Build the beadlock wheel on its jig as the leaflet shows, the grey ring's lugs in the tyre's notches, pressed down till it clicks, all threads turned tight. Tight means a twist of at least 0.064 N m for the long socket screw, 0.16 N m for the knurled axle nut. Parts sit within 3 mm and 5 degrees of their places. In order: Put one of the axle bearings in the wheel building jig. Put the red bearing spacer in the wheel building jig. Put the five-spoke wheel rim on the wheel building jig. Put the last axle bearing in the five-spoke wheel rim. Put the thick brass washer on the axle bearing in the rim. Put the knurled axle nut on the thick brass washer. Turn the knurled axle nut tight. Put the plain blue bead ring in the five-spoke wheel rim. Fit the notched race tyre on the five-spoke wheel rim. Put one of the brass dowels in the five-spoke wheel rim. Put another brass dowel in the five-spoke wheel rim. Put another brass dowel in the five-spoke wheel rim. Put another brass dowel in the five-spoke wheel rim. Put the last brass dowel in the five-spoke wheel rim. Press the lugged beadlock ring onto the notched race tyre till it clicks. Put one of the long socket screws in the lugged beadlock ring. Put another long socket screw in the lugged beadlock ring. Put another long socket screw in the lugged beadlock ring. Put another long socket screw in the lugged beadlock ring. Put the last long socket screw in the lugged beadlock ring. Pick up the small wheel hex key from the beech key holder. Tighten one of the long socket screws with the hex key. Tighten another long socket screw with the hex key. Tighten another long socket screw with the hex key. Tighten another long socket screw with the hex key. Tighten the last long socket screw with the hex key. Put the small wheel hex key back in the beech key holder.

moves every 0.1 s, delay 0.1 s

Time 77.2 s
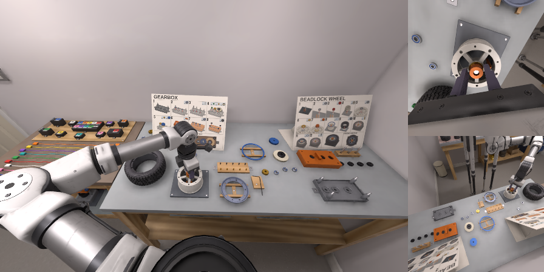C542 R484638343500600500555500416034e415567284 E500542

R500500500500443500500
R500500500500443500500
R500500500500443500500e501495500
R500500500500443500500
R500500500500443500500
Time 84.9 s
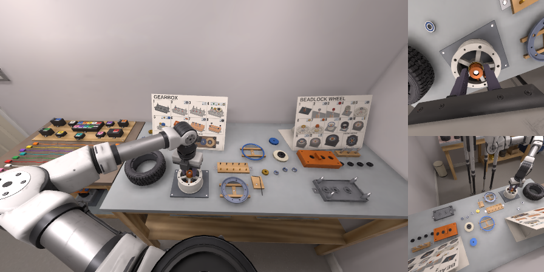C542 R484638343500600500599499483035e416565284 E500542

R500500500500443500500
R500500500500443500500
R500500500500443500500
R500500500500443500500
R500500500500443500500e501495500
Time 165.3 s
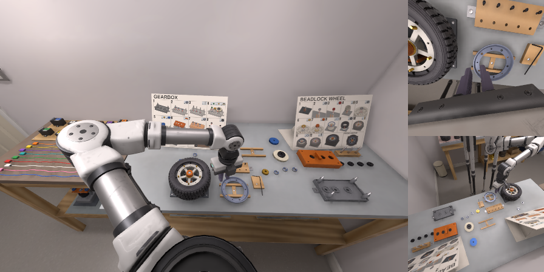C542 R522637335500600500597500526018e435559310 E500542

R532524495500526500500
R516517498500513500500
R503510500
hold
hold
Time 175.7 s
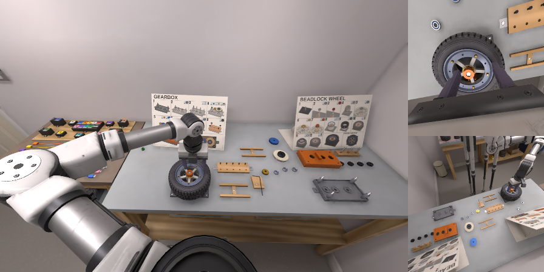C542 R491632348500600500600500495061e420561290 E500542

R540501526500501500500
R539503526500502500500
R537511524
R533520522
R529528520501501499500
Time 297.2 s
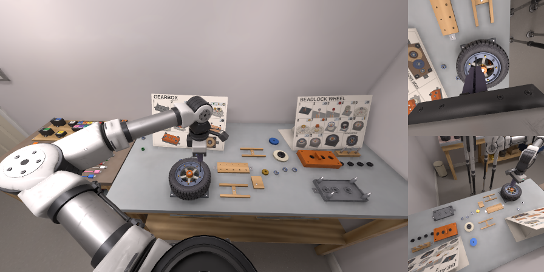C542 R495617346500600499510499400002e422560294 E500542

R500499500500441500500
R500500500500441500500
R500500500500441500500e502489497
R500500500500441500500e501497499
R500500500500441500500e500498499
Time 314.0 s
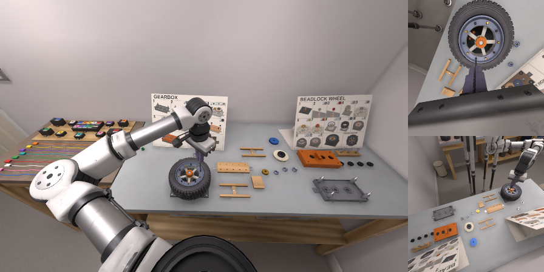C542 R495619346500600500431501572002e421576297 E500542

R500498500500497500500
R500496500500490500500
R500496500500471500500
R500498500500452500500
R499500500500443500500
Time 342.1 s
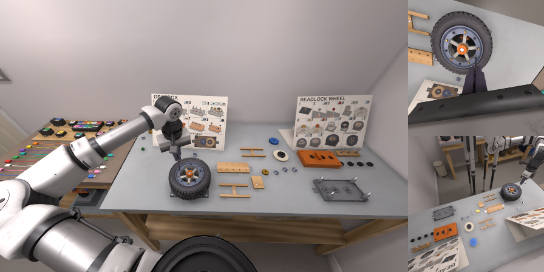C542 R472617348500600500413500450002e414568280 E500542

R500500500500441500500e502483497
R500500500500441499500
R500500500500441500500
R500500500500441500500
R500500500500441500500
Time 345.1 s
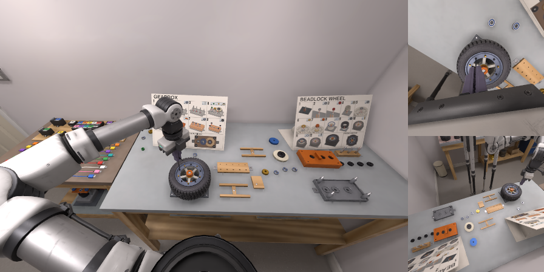C542 R473619348500600499574501567002e415558278 E500542

R500501500500560500500
R500501500500560500500
R500501501500561499500
R500501500500560499500
R500501500500560500500
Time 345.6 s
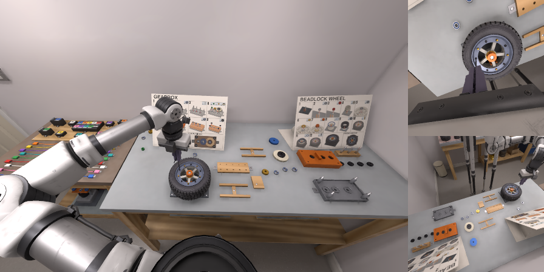C542 R472619348500600499593500463002e414565280 E500542

R500501500500560500500e498517502
R500501500500560499500
R500501500500560499500
R500501500500560500500
R501501500500560500500e501499501
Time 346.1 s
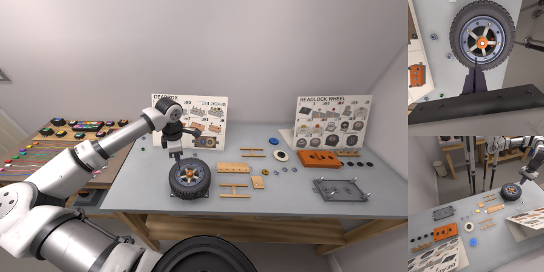C542 R473619348500600499509500400002e413573281 E500542

R500501500500560500500e500493498
R500501500500560499500
R500501500500560500500
R500501500500560500500
R500501500500560500500e501496500
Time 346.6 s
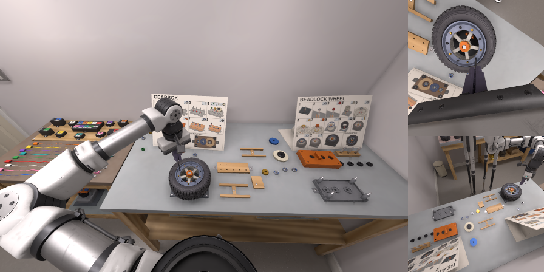C542 R472619348500600500415500448002e413573281 E500542

R500501500500560500500e500489497
R500501500500559500500
R500501500500555500500
R500501501500535500500
R500501500500513500500
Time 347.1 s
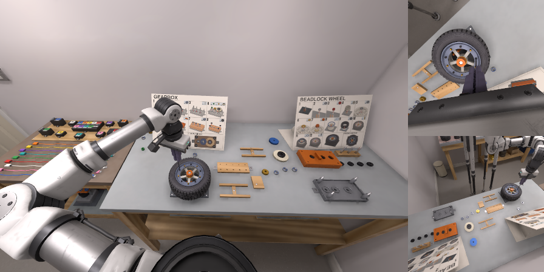C542 R472619348501600500412501547002e413573280 E500542

hold
R500501500500500500500
hold
R500499501500497500500
R500496501500490500500
R500496500500471500500
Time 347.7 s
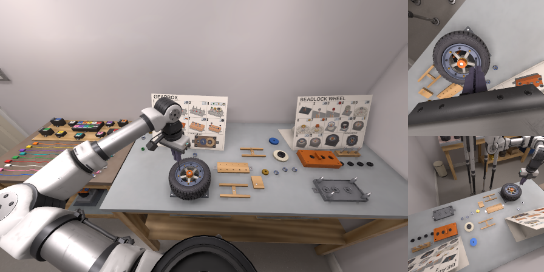C542 R472618348501600500413501549002e413573280 E500542

R500498500500452500500
R500500500500443500500
R500500500500442500500
R500500499500441500500
R500500500500441500500
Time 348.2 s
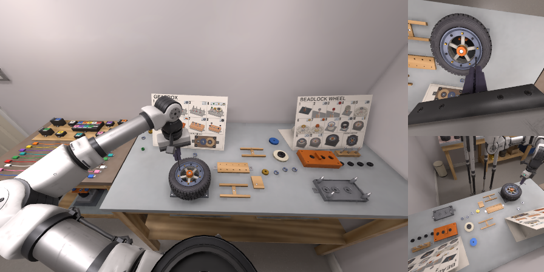C542 R472618348500600500408500461002e413568280 E500542

R501500500500441500500
R500500500500441500500
R500500500500441500500
R500499500500441500500
R500499500500441500500
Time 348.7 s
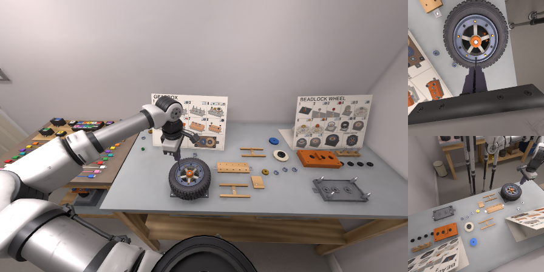C542 R473618348500600499493499400002e415561279 E500542

R500500500500441500500
R500500500500441500500
R500500500500441500500
R499500500501441500500e502492498
R500500501501441500500e499501499
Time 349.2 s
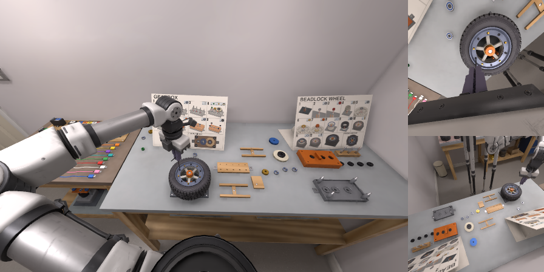C542 R473618348500600499586499448002e417552278 E500542

R500500500500441500500
R500500500500441500500e500502501
R500500500500441500500e499502499
R500500500500441500500e501498500
R500500500500441500500e500501500
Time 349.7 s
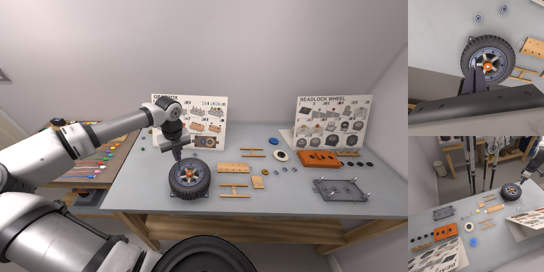C542 R473618348501600499585500552002e417552277 E500542

R500500500500441500500
R500500500500441500500e500501500
R500500500500445500500e499503501
R500502500500466500500
R500503500500487500500
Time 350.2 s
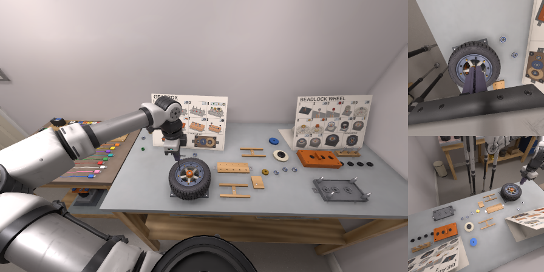C542 R472618348501600500499500600002e417552277 E500542

R500503500
R500504500
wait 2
R500501500
R500499500499499500500
R500498500499492500500
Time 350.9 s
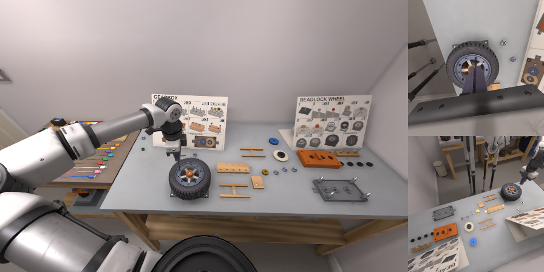C542 R472618348501600500494500600002e417551277 E500542

R500498500500485500500
R500500500501489500500
R500503500500496500500
R500504500
R500504500
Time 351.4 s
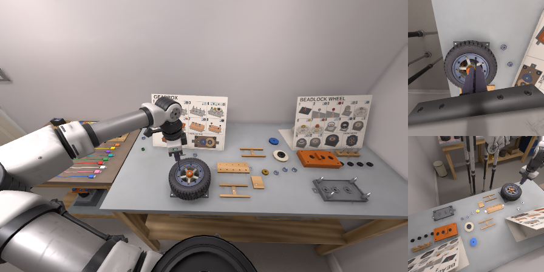C542 R472619348501600499479501598002e417550277 E500542

hold
hold
R500502501500523500500
R500501501500546500500e495518503
R500501500500555500500
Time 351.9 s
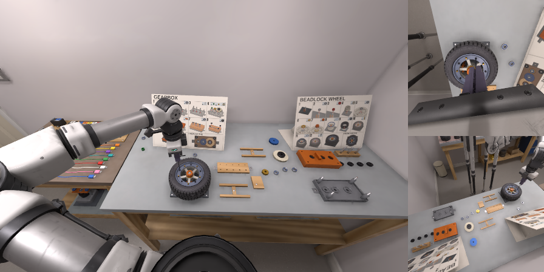C542 R472619348501600499491501600002e417551277 E500542

R500501500500556500500
R500501500500556499500
R500501501500556499500
R500501501500556500500
R500501500501556500500
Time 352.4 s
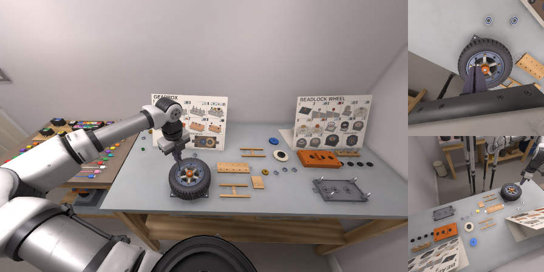C542 R473619348500600499581501559002e415559279 E500542

R500501500501556499500e497518501
R500501501500556499500
R500501501500556500500
R501501500500556500500
R501501500500556499500
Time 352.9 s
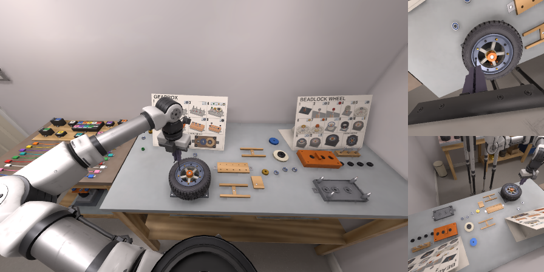C542 R473619348500600499592500461002e414567280 E500542

R500501500500556499500
R500501500500556499500
R500501500500555499500
R500501500500555500500
R501501500500556500500e499502499
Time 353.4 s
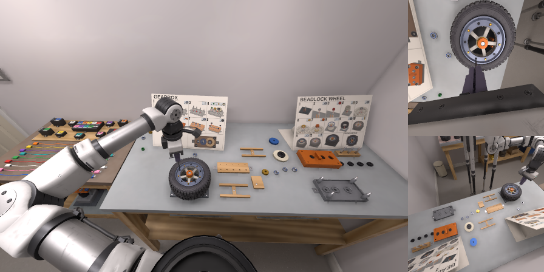C542 R472619348500600499513499401002e413572281 E500542

R500501500500556500500e499495497
R500501500500556500500
R500501500500556500500
R500501500500556500500
R500501500500556500500e501505502
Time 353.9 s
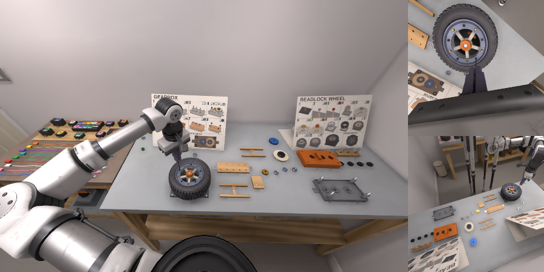C542 R472619348500600500421500438002e413573281 E500542

R500501501500552500500e500491498
R500501501500533500500
R500501500500512500500
hold
hold
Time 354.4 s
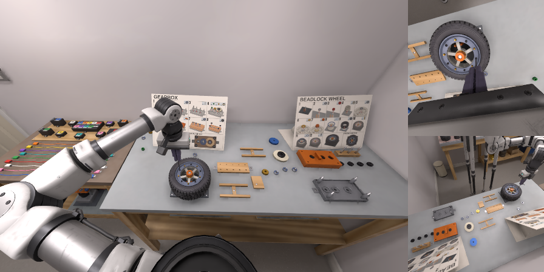C542 R472619348501600500400501503002e413572280 E500542

R500501500500492501500
R500500500500485501500
R500498500500488500500
R500494500500491500500
R500491500500474500500
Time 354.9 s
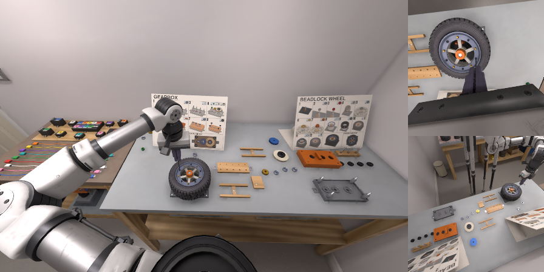C542 R473619348500600500401500489002e413570280 E500542

R502491499500453500500
R504493497500443500500
R506496495500441500500
R509499493500441500500
R512500490500441499500e504479496
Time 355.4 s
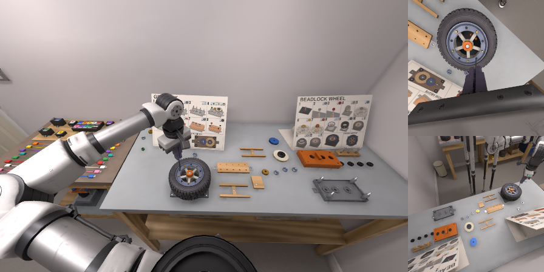C542 R474615346499600500438499421002e414563279 E500542

R514500489500441499500
R516499487500441500500
R516500487500440500500
R516500487500440500500
R516500487500442500500
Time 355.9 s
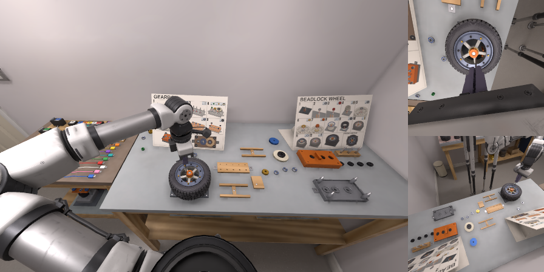C542 R481615340500600499542500409002e417551278 E500542

R515500488500443500500e507483499
R513500490500443499500e499504502
R511500491500443500500e497509504
R508500494500442500500e494520507
R505500496500441500500e495518506
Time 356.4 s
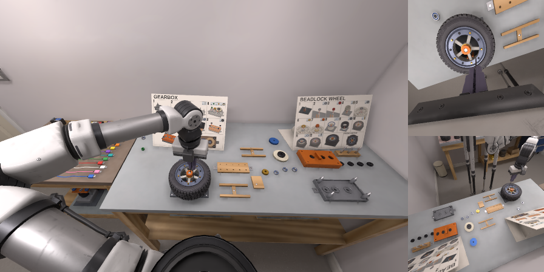C542 R489615334500600499600500493002e419546278 E500542

R503502498500441500500e499505502
R501503499500442500500e500502501
R500504499500460500500
R499504500500484500500
hold
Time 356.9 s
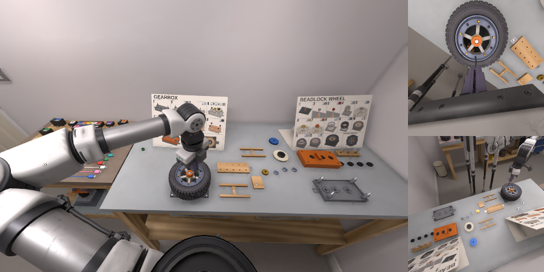C542 R490616333501600499561500579002e417551279 E500542

R501501500500500500500
hold
R500500500
hold
R499502500
R500504500
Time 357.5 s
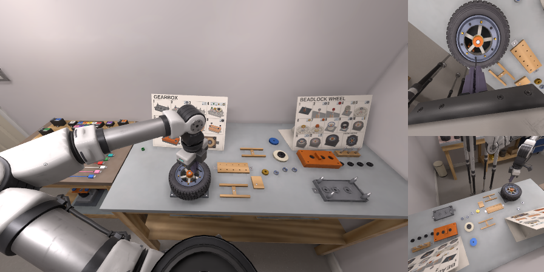C542 R490617333501600499559500581002e418551279 E500542

R500504500
R500504500e500505502
hold
R500504500
hold
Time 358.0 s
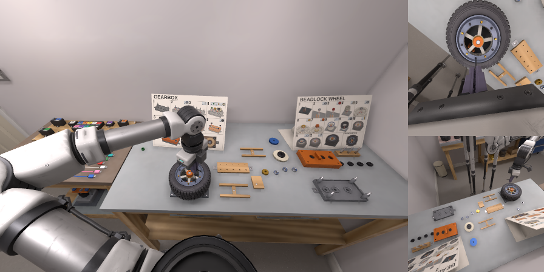C542 R490618333501600500559500581002e417552280 E500542

hold
R500501500
R499498500499498500500
R500498500500491500500
R500499500500485500500
R500501500500488500500
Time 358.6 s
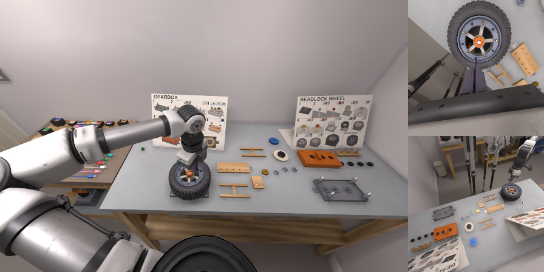C542 R490617333501600499552500586002e418551279 E500542

R500502500
R500503500
R500504500
hold
hold
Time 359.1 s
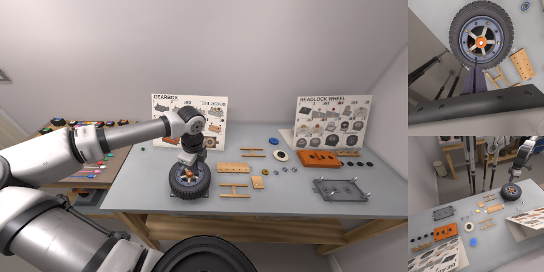C542 R490618333501600499545500589002e418550279 E500542

R500500500
R500498500500503500500
R500497500500518500500
R500498500500530500500
R500501500500523500500
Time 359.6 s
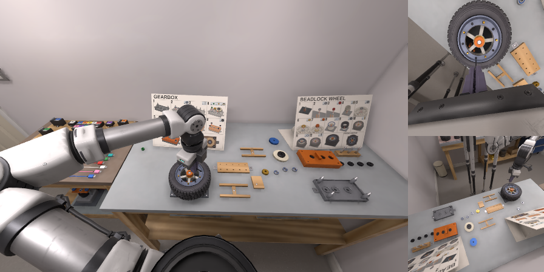C542 R490617333500600499560500580002e418551279 E500542

R500503500
R500503500
R500503500500500500500
R500503500
hold
hold
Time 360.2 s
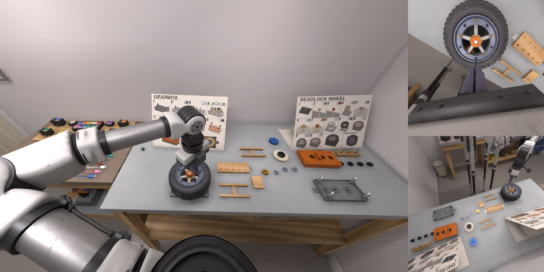C542 R490618333500600499571500571002e417553280 E500542

R500500500
R500498500500498500500
R500497500500487500500
R500498500500475500500e502492498
R500499500500469500500
R500500500500470500500e500498499
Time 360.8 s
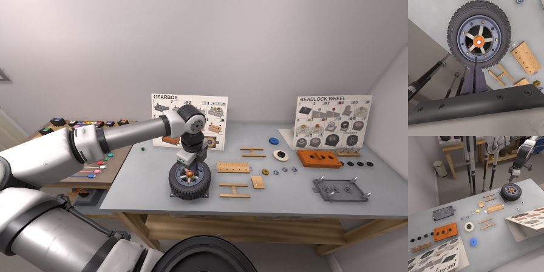C542 R490617333500600499551501586002e418551279 E500542

R500501500500482500500e497509502
R500503500500494500500e496515504
R500504500
R500504500
hold
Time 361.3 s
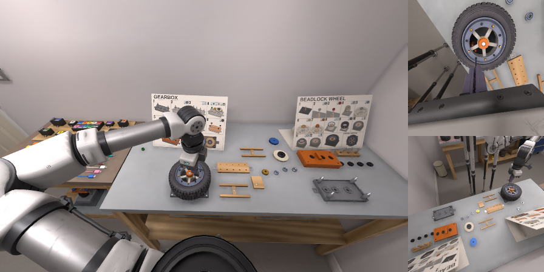C542 R490618333500600499531501595002e417554280 E500542

hold
R500500500
R500498500500503500500
R500497500500517500500
R500498500500533500500
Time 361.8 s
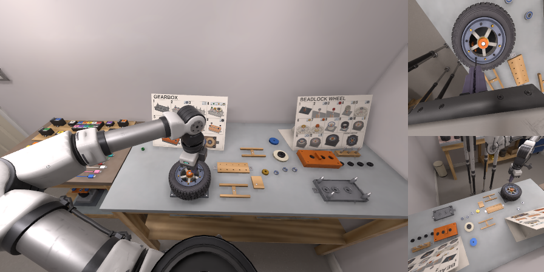C542 R490617333500600499535501594002e417554280 E500542

R500500500500541500500
R500500500500539500500
R500501500500525500500
R500502500
R500504500
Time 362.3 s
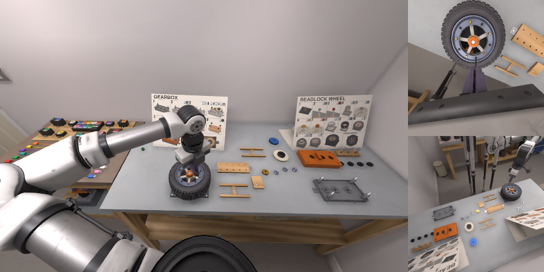C542 R490617333500600499581500559002e416559281 E500542

R500504500
R500503500
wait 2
R500500500
R500498501500496500500e499502500
R500497500500478500500
R500498500500459500500
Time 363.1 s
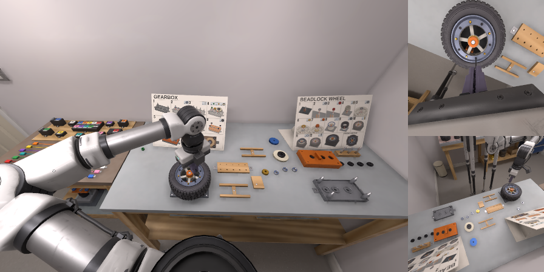C542 R490617333500600499579500561002e416560281 E500542

R500499500500449500500
R500500500500451500500
R500501500500469500500
R500503500
R500504500
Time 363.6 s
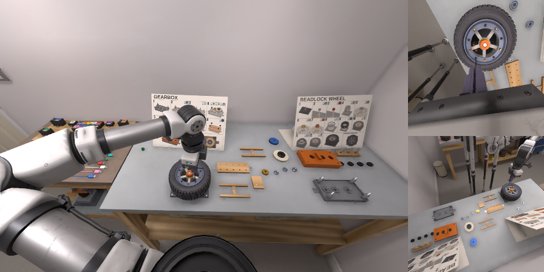C542 R490617333500600500517500599002e418551279 E500542

R500504500
R500503500500500500500
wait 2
R500500500
R500498500500503500500
R500497500500518500500
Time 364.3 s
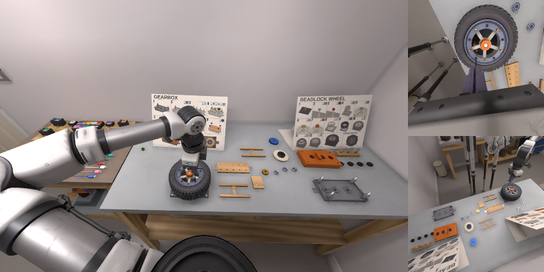C542 R490618333500600499515500599002e418551279 E500542

R500498500500533500500e496516504
R500500500500540500500
R500500501500542500500
R500500500500542500500
R500500500500539500500
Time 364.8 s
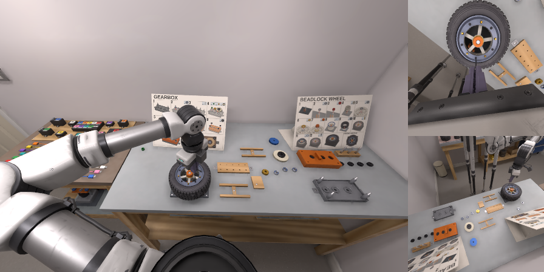C542 R490617333500600499566500575002e416558281 E500542

R500501500500525500500
R499503500
R500504500
R500504500500500500500
hold
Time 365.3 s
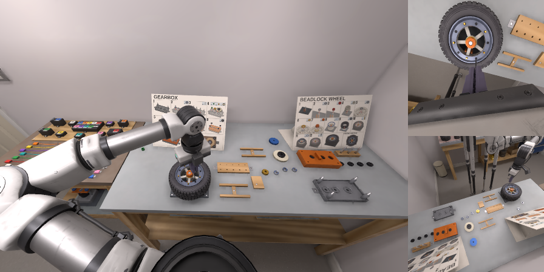C542 R490618333500600499589500546002e416561282 E500542

hold
R500501500
R500498500500497500500
R500498500500486500500
R500498500500475500500
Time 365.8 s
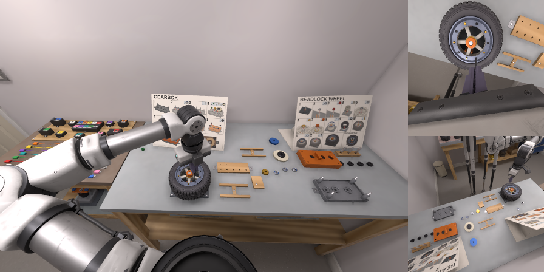C542 R490617333500600499587500549002e416561282 E500542

R500499500500470500500
R500500500500471500500e501493498
R500502500500482500500
R500503500500493500500
R500503500
